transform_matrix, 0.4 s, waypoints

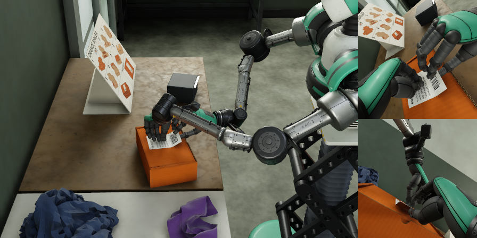R 534 51 109, 82 28 -50, 47 16 87, 17, tips 17 26 125, 22 56 127, 4 60 125, -12 60 122, -27 60 110. L 587 66 90, 0 -1 -100, -32 95 -1, 0, tips 14 -49 121, 22 -47 124, 4 -49 124, -13 -51 122, -27 -53 109. Base. Camera 459 1320 1011, 5 -83 -56, -100 -6 1
right matrix: -0.328 0.471 0.819 0.534 0.945 0.164 0.284 0.051 0.000 0.867 -0.498 0.109; gripper: 0.017; thumb: 0.017 0.026 0.125; index: 0.022 0.056 0.127; middle: 0.004 0.060 0.125; ring: -0.012 0.060 0.122; little: -0.027 0.060 0.110
left matrix: -0.947 -0.320 0.002 0.587 -0.320 0.947 -0.005 0.066 0.000 -0.006 -1.000 0.090; gripper: 0.000; thumb: 0.014 -0.049 0.121; index: 0.022 -0.047 0.124; middle: 0.004 -0.049 0.124; ring: -0.013 -0.051 0.122; little: -0.027 -0.053 0.109
base: 0.000 0.000 0.000

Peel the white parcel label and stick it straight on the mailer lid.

right matrix: -0.327 0.473 0.818 0.521 0.945 0.162 0.284 0.045 0.001 0.866 -0.500 0.110; gripper: 0.026; thumb: 0.013 0.024 0.124; index: 0.021 0.065 0.125; middle: 0.004 0.064 0.125; ring: -0.013 0.064 0.122; little: -0.027 0.067 0.110
left matrix: -0.947 -0.321 -0.005 0.587 -0.322 0.947 0.003 0.069 0.003 0.005 -1.000 0.082; thumb: 0.014 -0.043 0.122; index: 0.023 -0.050 0.125; middle: 0.004 -0.050 0.125; ring: -0.013 -0.051 0.121; little: -0.027 -0.054 0.109
